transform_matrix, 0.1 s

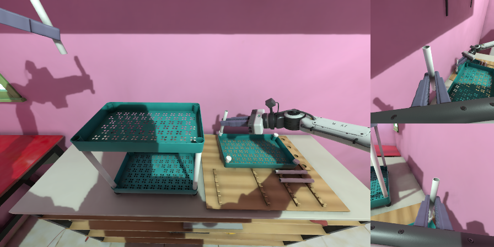R 628 -190 136, 47 78 -41, 86 -51 0, 13. L 521 318 496, 57 -71 -42, -78 -63 0, 13. Base. Head 0 40. Camera 154 0 517, 77 0 -64, 0 -100 0
right matrix: 0.215 0.858 0.466 0.628 0.352 -0.513 0.783 -0.190 0.911 -0.004 -0.412 0.136; gripper: 0.013
left matrix: 0.265 -0.777 0.572 0.521 -0.323 -0.630 -0.706 0.318 0.909 0.003 -0.418 0.496; gripper: 0.013
base: 0.000 0.000 0.000
head: 0.001 0.691

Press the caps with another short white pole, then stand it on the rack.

right matrix: 0.231 0.858 0.459 0.626 0.367 -0.514 0.775 -0.190 0.901 -0.010 -0.434 0.122; gripper: 0.000
left matrix: 0.266 -0.777 0.571 0.522 -0.323 -0.630 -0.706 0.317 0.908 0.003 -0.419 0.496; gripper: 0.000
